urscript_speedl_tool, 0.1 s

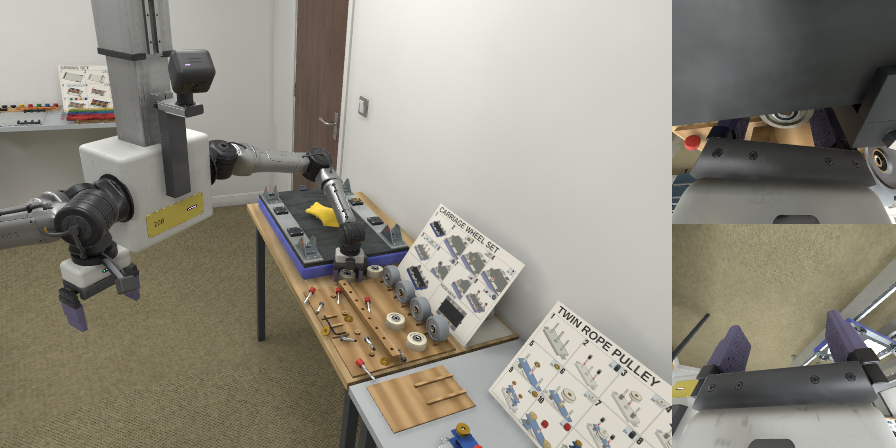R -370 533 662, 0 100 0, -50 0 -86, 94. L 104 919 1372, 0 100 0, 100 0 4, 74. Base. Camera 932, 3 46 89, 100 -7 0

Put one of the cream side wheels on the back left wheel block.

speedl(in_tool([0.000, 0.000, 0.000, 0.00, 0.00, 0.00]), a=5) # right
rq_move(0) # right
speedl(in_tool([-0.003, 0.003, -0.002, 0.00, 0.03, 0.00]), a=5) # left
rq_move(164) # left
set_base([0.000, 0.000, 0.00])
